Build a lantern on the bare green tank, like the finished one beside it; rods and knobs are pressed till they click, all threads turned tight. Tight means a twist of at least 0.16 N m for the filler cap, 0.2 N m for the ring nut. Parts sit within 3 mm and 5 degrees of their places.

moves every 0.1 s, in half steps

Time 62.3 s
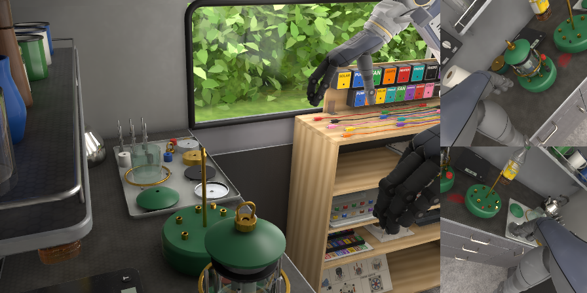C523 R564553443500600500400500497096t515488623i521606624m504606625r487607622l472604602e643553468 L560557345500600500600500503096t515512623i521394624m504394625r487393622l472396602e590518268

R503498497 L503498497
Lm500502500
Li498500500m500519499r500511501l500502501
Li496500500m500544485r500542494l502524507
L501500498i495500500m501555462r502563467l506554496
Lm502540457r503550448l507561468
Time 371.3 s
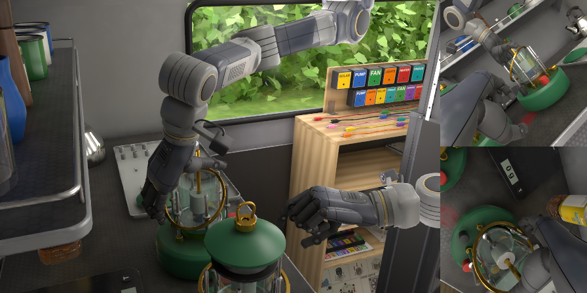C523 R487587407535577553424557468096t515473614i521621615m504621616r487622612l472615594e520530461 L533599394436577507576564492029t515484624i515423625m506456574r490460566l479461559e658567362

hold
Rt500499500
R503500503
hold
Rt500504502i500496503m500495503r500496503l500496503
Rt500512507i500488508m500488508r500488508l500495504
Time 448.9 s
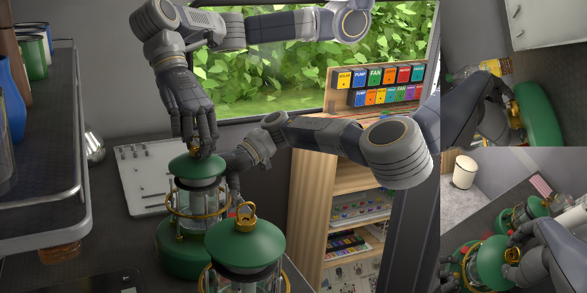C523 R490564409500600501560500420028t515525624i524568625m506569625r490540564l478540557e505526494 L494606425476556421596503472036t510489623i513420625m506457573r491459565l479461558e570560392

R498500499500424500500r500500502
R498500499500440500500
R500500500502466501500l500499501
R499500502
hold
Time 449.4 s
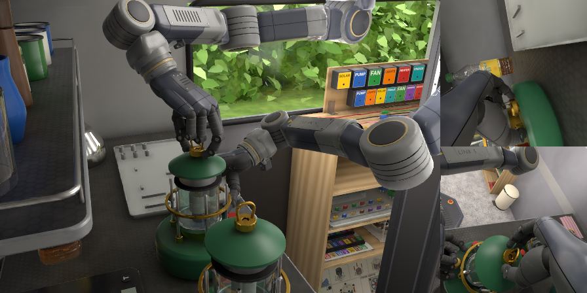C523 R490564408500600501589500454028t515525624i524568625m506569625r490540566l479539560e511522475 L494606425476556421596503472036t510489623i513420625m506457573r491459565l479461558e570560392

hold
hold
hold
R500500500500502500500t500504500i499495500m500495500
R500500500498506499500
R500502500498506499500t500504500i500496500
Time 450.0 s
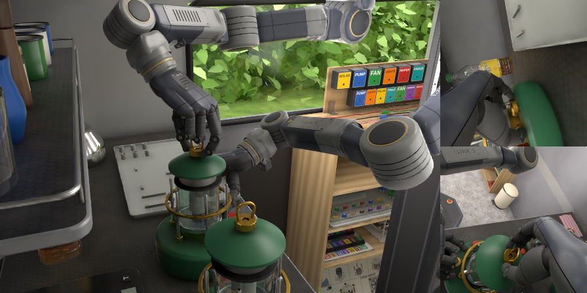C523 R490564409500600501588500452022t516527624i524565626m506565625r490540566l478539560e510522476 L494606425476556421596503472036t510489623i513420625m506457573r491459565l479461558e570560392

R500502500500508500500t500504499i500499499m500499499
R499502502502526501500t500508498i500497499m500498499r500500497l501501498e485504542
R499502502500550500500t501512497i499495498m500496498
R499502502500572500500r500500497l501500497
R499502502500590500500t502512497i499494499m499493498r500500497l500500498
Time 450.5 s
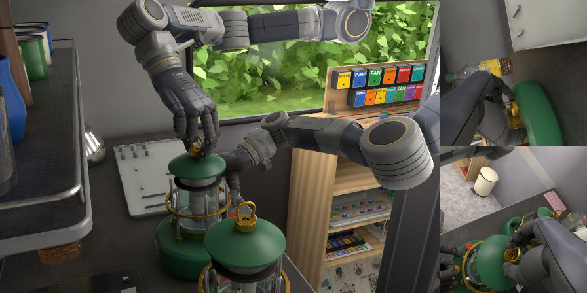C523 R490564409500600501565501424019t515530624i524564625m507565625r490540563l479540557e506525492 L494606425476556421596503472036t511489623i513420625m506457573r491459565l479461558e570560392

R500500500499596502500t502513496i499493498m499492497r500500497l500500498e491506597
R502500501499594502500t502515496i499492498r500500497l500500498
R502502501500590500500m500492497r500500497l501501498e499470559
R500502500500584500500t503515496l501501498
R500502500500582500500r500501498l500501498
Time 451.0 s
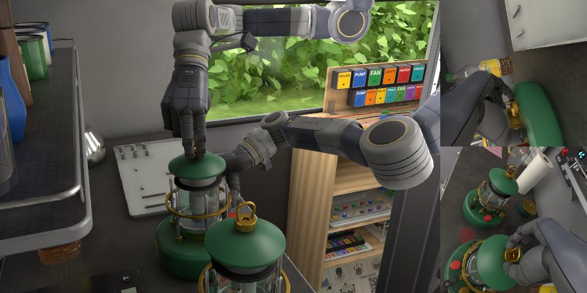C523 R490564409500600501483501401018t514531624i524563625m506565625r490540559l479540554e504521511 L494606425476556421596503472036t510489623i513420625m506457573r491459565l479461558e570560392

R503502499500582500500
R503502499500582500500r499501498l500500498
R501502498502588501500
R501502498502594501500
R501502498502598501500t503514496r500502499l500501499e509474414
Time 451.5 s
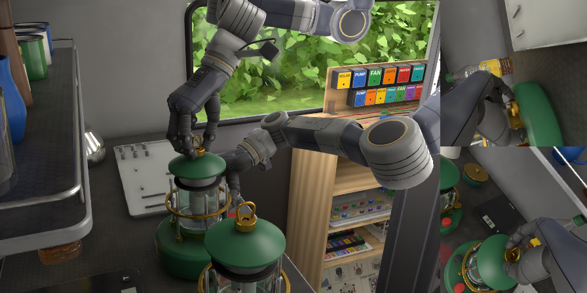C523 R490564409501600500416500446018t515531624i524563625m506565625r490541557l479541552e505511502 L494606425476556421596503472036t510489623i513420625m506457573r491459565l479461558e570560392

R501502498502602501500
R501500498504604502500e522494395
R501500498504604502500
R501500498502592501500e531508404
R501500498503572499500
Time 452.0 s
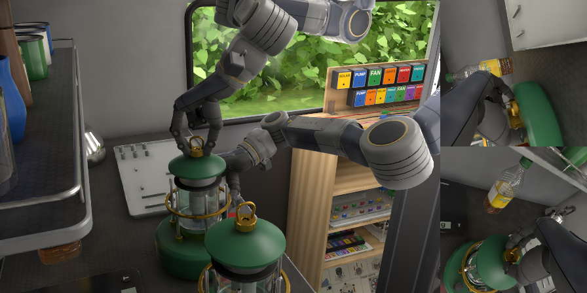C523 R490564408500600500407500536018t515531624i524563625m506565625r490543556l478542551e511510477 L494606425476556421596503472036t511489623i513420625m506457573r491459565l479461558e570560392

R501500498503544499500
R503500499502518501500
Rt503513496
hold
Rt503512496m500492497
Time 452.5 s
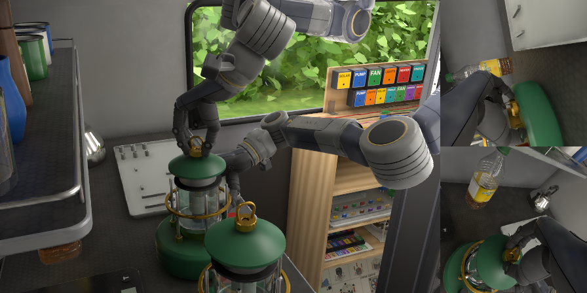C523 R490564408499600500416499554018t515531624i524563625m506565625r490543556l478542551e513511471 L494606425476556421596503472036t511489623i513420625m506457573r491459565l479461558e570560392

Rt501506499i499496499m500496499
R500500500501498498500t499500500i500501500m500501500
R500500500501482498500t500498500i500502500m500502500
R500502500501462498500t500497500i500503500m500503500
R499502502500438500500e479486556
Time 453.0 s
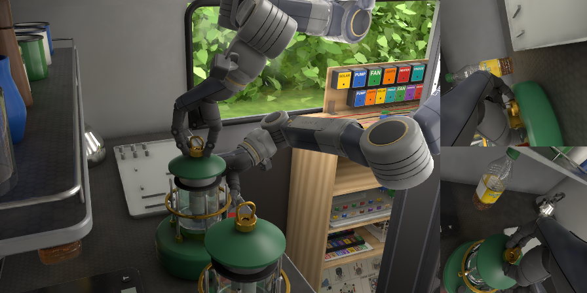C523 R490564408500600501411500545022t515529624i524566625m506567625r490543556l478542551e512510475 L494606425476556421596503472036t510489623i513419625m506457573r491459565l479461558e570560392

R499502502498414499500
R498500504501402498500t500499500i500501500r500499502l500499501e473494598
R498500504501398498500t500499500
R499500502499398497500r500500503l500499503e484514596
R499500502498400499500t500499500r500499503
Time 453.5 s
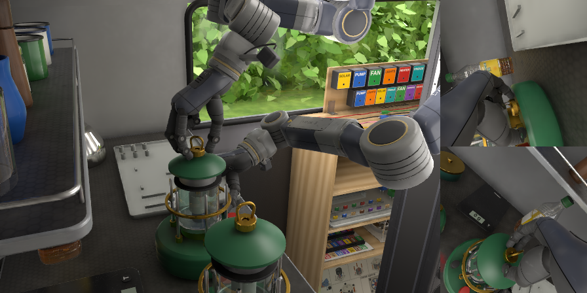C523 R490565409501600502412501452026t515527624i524568625m506568625r490542558l478541552e505510500 L494606425476556421596503472036t510489623i513419625m506457573r491459565l479461558e570560392

R498500499498406499500t500499500r500497504l501499506e497516569
R498500499499414497500i499500500r500497504l501499504
R496500498498420499500r500499503l501499504
R496500500498422499500e498548510 Le503502499
R497500501500420500500r500501501
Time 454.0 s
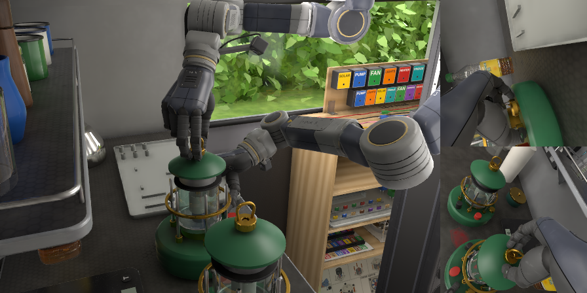C523 R490565409500600501476501403027t515526624i523568625m506569625r490539563l479539558e504519511 L494606425476556421596503472036t510489623i513420625m506457573r491459565l479461558e570560392

R498502499500418500500r500500502l500500501
R499502497501412498500r500500502e500530447
R498502499500406500500r500501502
R499500497500406500500
R499500497500410500500e514480397
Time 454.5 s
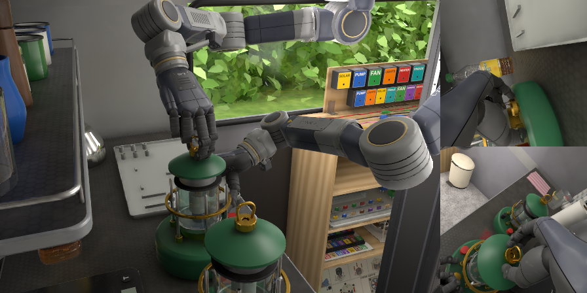C523 R490565409500600501557501418027t515526624i523568625m506569625r490540566l479539559e505526495 L494606425476556421596503472036t510489623i513420625m506457573r491459565l479461558e570560392

R498500499500422500500
R498500499500436500500
R498500499500462500500
R499500502500486500500
hold
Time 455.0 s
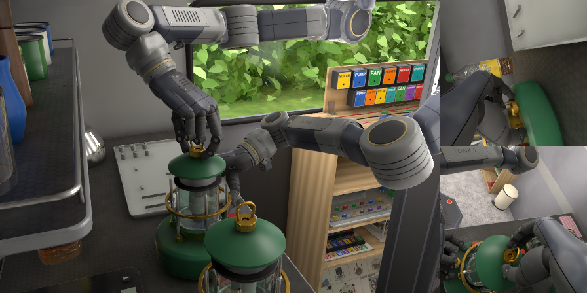C523 R490565409501600500589499454028t515526624i523568625m506569625r490540566l479539559e510521476 L494606425476556421596503472036t510488623i513419625m506457573r491459565l479461558e570560392

hold
R498502499502504501500t500502500i500497500m500497500
R498500499502506501500t500504500i500495500m500495500
R500500500500506500500
R500502500499510502500t500503499i500498499m500498499
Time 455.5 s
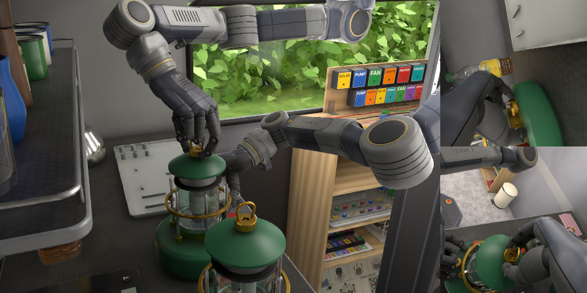C523 R490565409500600501587500451022t515528624i524565626m506565626r490540566l479539559e510521477 L494606425476556421596503472036t510489623i513419625m506457573r491459565l479461558e570560392

R499502502499528502500t501508498i500497499m500497498r500500497l500500498e483506547 Le503504497
R499502502500548500500t501512497i499495499m500496498l501500497
R499502502500572500500i499495498m500495498r500500497
R499500502500590500500t502513497i499494498m500493498r500500497l501501497e483512604
R501500503498594499500t502514496i499493498m499493497r500500497e490492599
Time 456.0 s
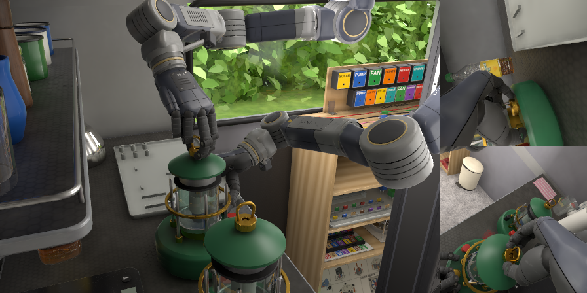C523 R489565409500600501557501418019t515530624i524564625m506565625r490540563l479539557e505524498 L494606425476556421596503472036t510489623i513419625m506457573r491459565l479461558e570560392

R502500501498594499500r500500497l500500498
R502500501500588500500m500492497r500500497l500500498
R503500499499582502500e503448532
R501500498499580502500r500501497l500501498
R503502499500578500500
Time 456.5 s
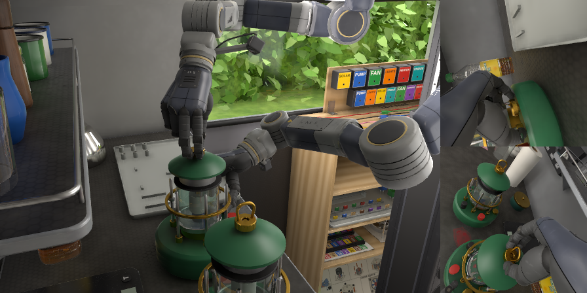C523 R490565409500600500469500405018t514531624i524564625m507565625r491540558l479540553e505513512 L494606425476556421596503472036t510489623i513420625m506457573r491459565l479461558e570560392

R501500498502578501500
R501500498502584501500t503513496r499501499l500501499
R501502498502592501500
R501500498502598501500
R501500498502602501500r500502499e515486401
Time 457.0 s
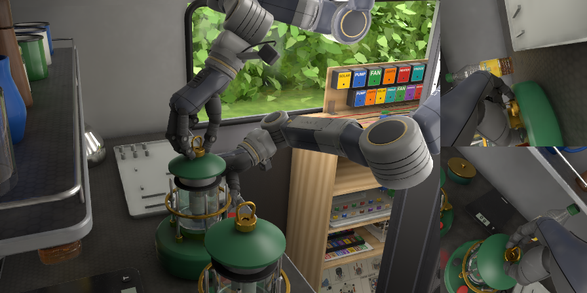C523 R490565409501600500409501459018t515531624i524564625m507565625r490542557l478542551e507503498 L494606425476556421596503472036t510489623i513420625m506457573r491459565l479461558e570560392

R501500498502604501500
R499500497504604502500e527506393
R499500497504594502500
R501500498504576502500
R500500500502552501500
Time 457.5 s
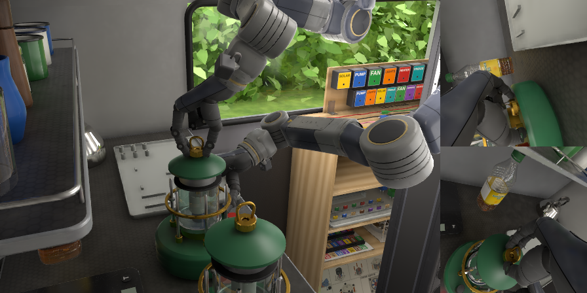C523 R490565408500600500411500545018t515531624i524564625m507565625r490543556l478542551e513505474 L494606425476556421596503472036t510488623i513419625m506457573r491459565l479461558e570560392

R500500500502524501500
Rt504511497i499494498m499494498e507496490
R502500501501500498500t504508498i499495498m499495498
Rt503508498
R500500500
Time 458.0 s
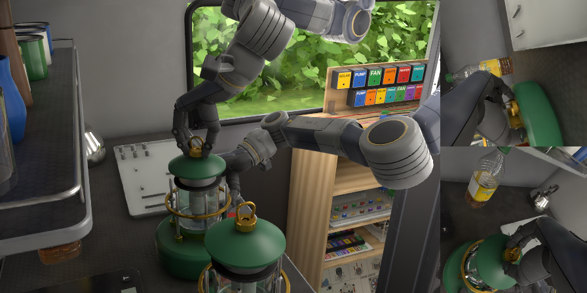C523 R490565409500600501416500554019t516531624i524565625m506565625r490543556l478542551e514505471 L494606425476556421596503472036t510489623i513419625m506457573r491459565l479461558e570560392

Rt501504499i499497499m500497499
R500500500500498500500t500501500i500499500m501500500
R500500500500486500500t500499500i500501500m500502500
R503500499500466500500t500498500i500502500m500503500
R502500501500444500500t500498500
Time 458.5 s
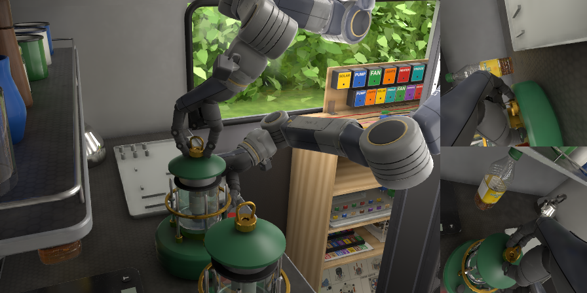C523 R491565408500600501407500537024t516529624i524567625m506568625r490543556l478542551e513505474 L494606425476556421596503472036t510488623i513419625m506457573r491459565l479461558e570560392

R499500502500420500500e476482572
R499500502498404499500m500499500
R501500503499400497500m500499500e477494597
R499500502501400498500
R499500502500402500500e488518589
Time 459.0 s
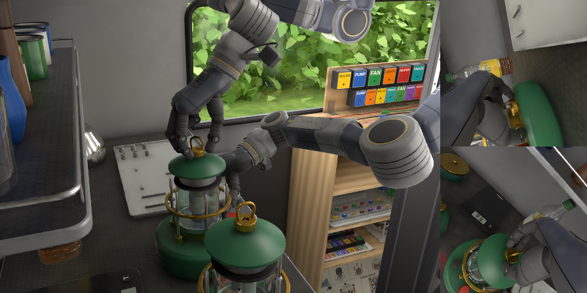C523 R491565409500600501410501457025t516528624i524568625m506568625r490543556l478542551e507503498 L494606425476556421596503472036t510489623i513419625m506457573r491459565l479461558e570560392

R499502502498406499500e494520576
R498502499499414497500
R498500499499420497500e494542537
R498500499498420499500
R497500501500422500500
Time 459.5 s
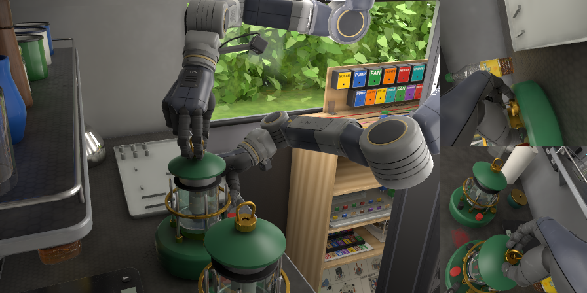C523 R490564409500600501471501404024t516528624i524567625m506568625r490543556l478542551e505513511 L494606425476556421596503472036t510489623i513419625m506457573r491459565l479461558e570560392

R497502501500420500500t500499500r500498502l500499501e495572478
R498502499500412500500e498578451
R498504499500408500500r500498502l500499501
R501504498500420500500t500499500r500500502l500500502
R501500498500438500500t499499500i500501500r500500504l501499504
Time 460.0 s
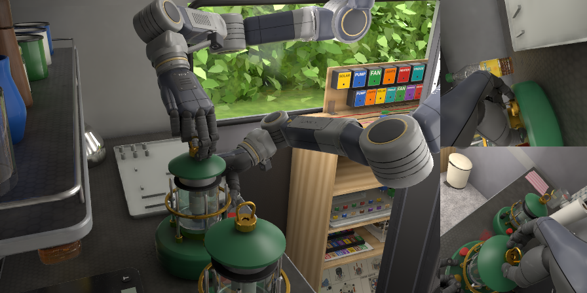C523 R490565409501600501552500415026t516527624i524567625m506568625r490541559l478540553e505527499 L494606425476556421596503472036t510489623i513420625m506457573r491459565l479461558e570560392

R498498499499466502500t499499500m500501500l501499503
R498500499499490502500
Rr500500502l500500502
Rr500500502
Rt500503500i500497500m500496500r500499504l500500504
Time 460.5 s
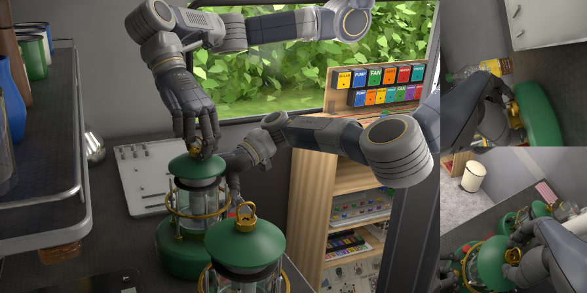C523 R490565409500600500560500420027t515526624i524568625m506568625r490541563l478539557e505527494 L494606425476556421596503472036t510489623i513419625m506457573r491459565l479461558e570560392

R500500500502502501500t500504500i500496500m500495500
R500500500502504501500i500496500
R500500500500506500500i499500500m500500499l501500500
R500500500500510500500t501508498i499499499m500498498r500500498l501500498
R500502500500526500500t502513496i499496498m500495497r500500497e496500527
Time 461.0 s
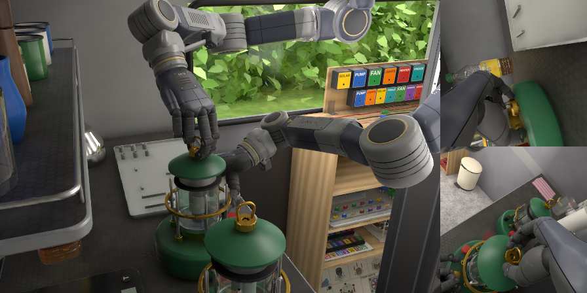C523 R490565409500600501554501416021t515529624i523565625m506565624r490540565l479539559e505527495 L494606425476556421596503472036t510489623i513420625m506457573r491459565l479461558e570560392

R500502500500548500500m500495498r500500497l501500497
R500500500500570500500t501510497i500496499m500495499r500500497e496490562
R501500498500584500500t501509498r500500497l500500497
R503500499500586500500r500500497
R503500499500582500500t503509498r500500497l500500498
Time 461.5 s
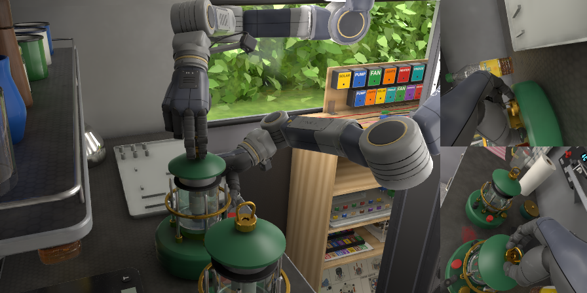C523 R490565409500600501494501400019t514530624i524564624m506565625r490540560l479540555e504523510 L494606425476556421596503472036t510489623i513419625m506457573r491459565l479461558e570560392

R500500500500582500500t503510498m500493498r500501497l500501498
R500502500500584500500t502511497i499496499m500492497l500501498
R500502500500586500500t502512497i499495499m500490497l500501498
R500502500500592500500t502512496m499490496r499501498l500501498
R500502500500598500500i499494499
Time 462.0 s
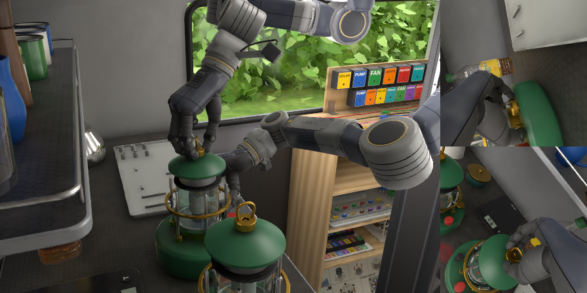C523 R491565409500600501423501436018t515532624i524563624m507566625r490541557l478541552e505511504 L494606425476556421596503472036t510488623i513419625m506457573r491459565l479461558e570560392

R500502500500600500500m499489496r500501499l500501499e510480412
R500500500502602501500r500502499
R499500502502604501500e523498396
R501500503503600499500
R504500502501584498500
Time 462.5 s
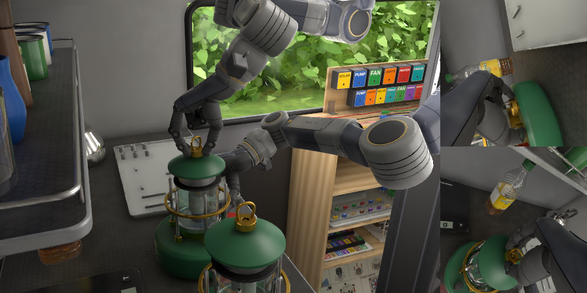C523 R490565408499600500403499525017t514532623i524562625m506566625r490543556l478542551e510510479 L494606425475556421596503472036t510488623i513419625m506457573r491459565l479461558e570560392

R505502502501566498500e526508439
R505502504501538498500t505512496i498496498
hold
R505502502502504496500
hold
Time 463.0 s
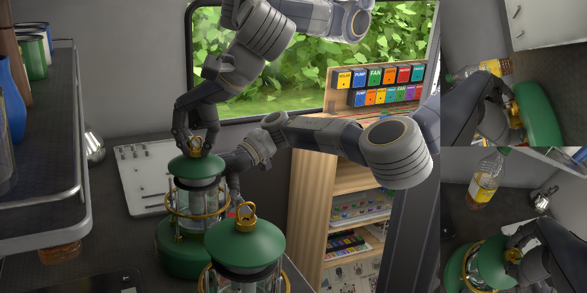C523 R490565408499600500416499554018t514532623i524564625m506566625r490543556l478542551e513511471 L494606425475556421596503472036t510488623i513419625m506457573r491459565l479461558e570560392

hold
R500500500500500500500
hold
hold
hold
R504500502501498498500t505511497m500491496
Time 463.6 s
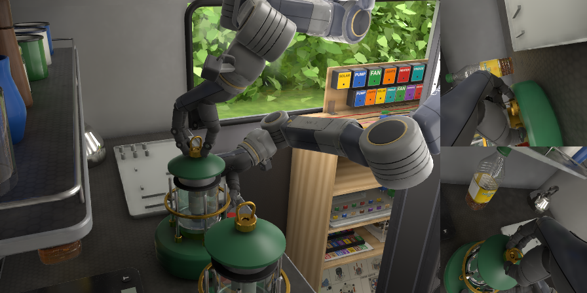C523 R490565408499600500416499553018t514532623i524564624m506566625r490543556l478542551e513511471 L494606425476556421596503472036t510488623i513419625m506457573r491459565l479461558e570560392

R505500502502494496500t502505499i499497500m500496499
R504500502500474496500t500499500i500501500m500501500
R503502503499452497500t499498500i500501500m500502500
R501502503501424498500t499498500i500501500e475488570
R501502503501400498500m500501500
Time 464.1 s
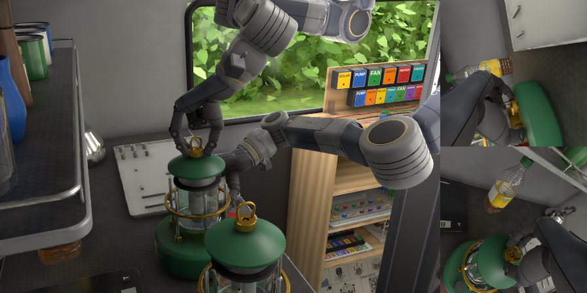C523 R490565409500600501404500528022t515530623i524566625m506568625r490543556l478542551e509509481 L494606425476556421596503472035t510488623i513419625m506457573r491459565l479461558e570560392

R501502503499392497500e474498609
R499502502499392497500i500499499
R499500502498398499500e490516590
R500500500498406499500e496512575
R500500500498412499500
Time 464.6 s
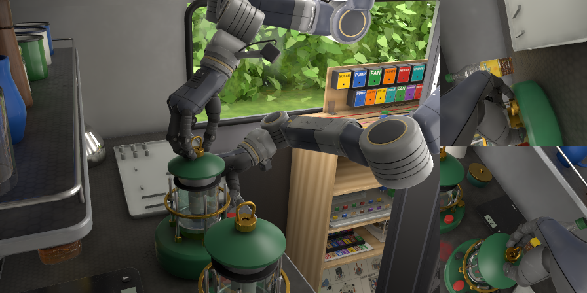C523 R490565409500600501430501428023t514529623i524567625m506568625r490543556l478542551e505511507 L494606425476556421596503472036t510488623i513419625m506457573r491459565l479461558e570560392

R498500499499416497500
R496500498499418497500i499498500
R498500499500418500500e498548495
R497500501500418500500t500499500i500500501r500499502l500499501
R498500499498422499500
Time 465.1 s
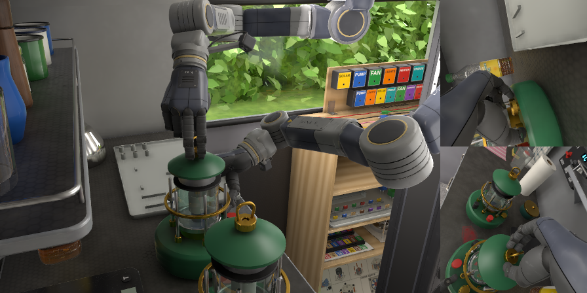C523 R490565409500600501495501400023t514529623i524566625m506569626r490543556l478542551e504523509 L494606425476556421596503472036t510488623i513419625m506457573r491459565l479461558e570560392

R498502499498430499500t500499500e499516453
R498502499500444500500i500500499r500500501l501500501
R501500498499468502500t501499501i500501500r500500502l500500502
Rt501498501l501498503
Rr500497504l501498503
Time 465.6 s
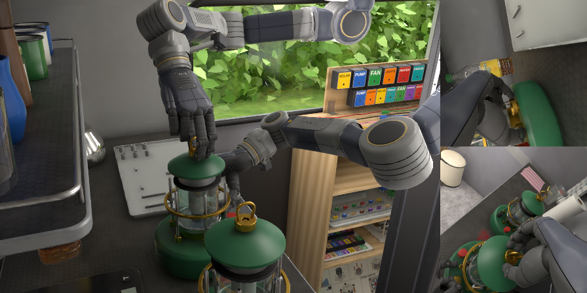C523 R490565409500600500542500409026t515527624i524567625m506569626r490542559l478540554e505526501 L494606425476556421596503472036t510488623i513419625m506457573r491459565l479461558e570560392

Ri500501500m501500500r500498504l501499503
R498502499502502501500t500505500i500495500m501495500r500499506l500500505
R498500499502504501500l500500504
Rt500505500m500494500
R500500500500500500500t500499500i500495500m500499499
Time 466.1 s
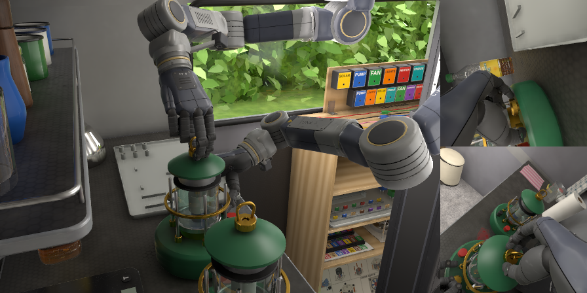C523 R490565409500600501541501409021t515529625i524563625m507566626r490540566l478539559e504526501 L494606425476556421596503472036t510488623i513419625m506457573r491459565l479461558e570560392

R500500500500498500500t501512496i499495498m499493497r500500499l500500499
R500502500500500500500t503527490i498488496m499486494r500500497l501500497
R500500500500508500500t505540480i497482492m499480490
R500500500500524500500m499480490r500500497l501501497
R498500499500536500500t505539481i496482493m499479490r500500497l501500497
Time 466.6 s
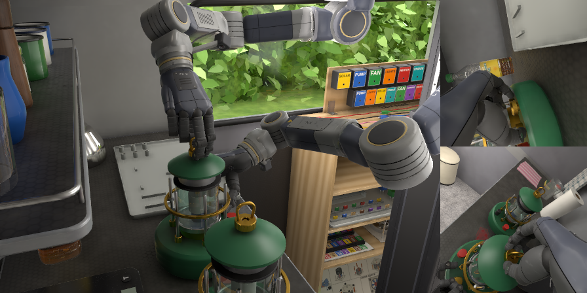C523 R490565409500600501537501407016t515531624i525560625m507565625r490540563l479539557e504526503 L494606425476556421596503472036t510488623i513419625m506457573r491459565l479461558e570560392

R498500499500540500500i496483493r500500497l500500498
R498500499500542500500i496484493m498478489r500500497l500500498e500484529
R498500499500542500500t510539480m497477489r500500497l500500498
R496500500500542500500
R496500498499542502500t513538481r500501498l500501498
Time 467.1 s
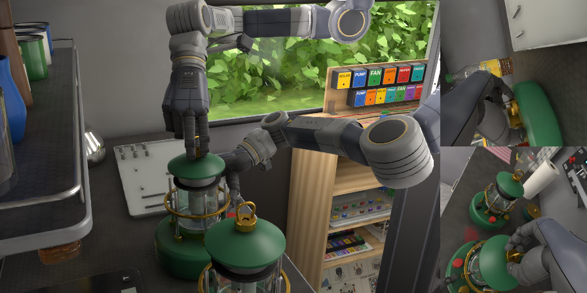C523 R490565409501600500496500400014t508533623i525559624m505565625r491540558l479539553e504523510 L494606425476556421596503472035t510488623i513419625m506457573r491459565l479461558e570560392

R498500499501542503500e500470509
R498500499502542501500t516538481
R496500500500542500500t518538481r499501499l500501499e502464501
R495498502500542500500t520537481
R495498502502538501500
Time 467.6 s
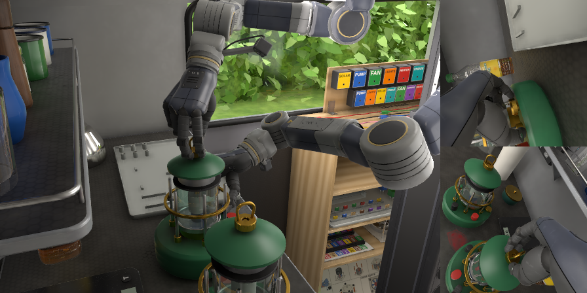C523 R491565409500600500459500409013t505534623i525557624m507566626r490541557l478541551e505515511 L494606425475556421596503472036t510488623i513418625m506457573r491459565l479461558e570560392

R495498502502522501500t522537481m498476488r500502499
hold
hold
R497498501t519537480i495482492m506480490
hold
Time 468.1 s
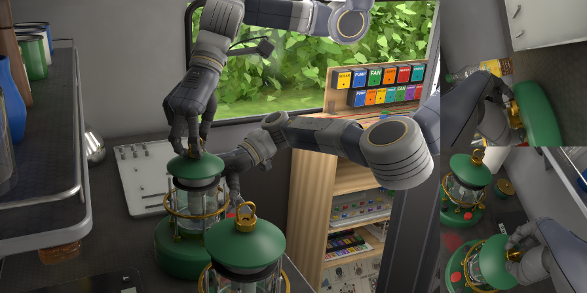C523 R490565409500600500451500413013t512534623i525560625m499563624r490543556l478541551e505513511 L494606425475556421596503472036t510489623i513419625m506457573r491459565l479461558e570560392

hold
hold
hold
Rt515537480i495479490m500478489l500501500
hold
R503498499
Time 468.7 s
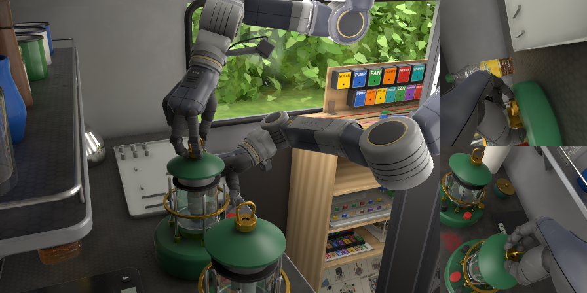C523 R490565409500600500451500413013t514533623i527560624m502564625r490543556l478542551e505513511 L494606425475556421596503472036t510489623i513419625m506457573r491459565l479461558e570560392

R503498499i493479490
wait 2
Rt510526489i495485494m503485493
Rt503506498i499497499m501496499
Rt500499500i500501500m499501500
Rt501498500i500502500m499502500
Rt501497500i500503500m499502500
